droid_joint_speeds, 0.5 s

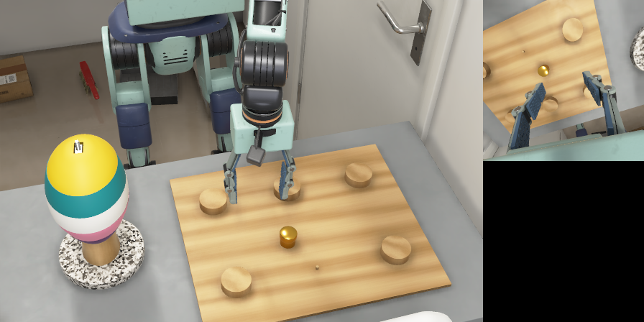R joints -29 61 -48 67 43 70 -12, 653 51 159, -1 -1 -100, -11 -99 1, 78. Torso joints 429. Base. Camera 1441 -178 1065, -68 17 -71, 24 97 0

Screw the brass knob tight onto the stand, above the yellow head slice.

[-0.04, 0.25, 0.12, -0.18, 0.07, -0.12, 0.18, 0.53, 0.001, 0.000, 0.000, 0.000]
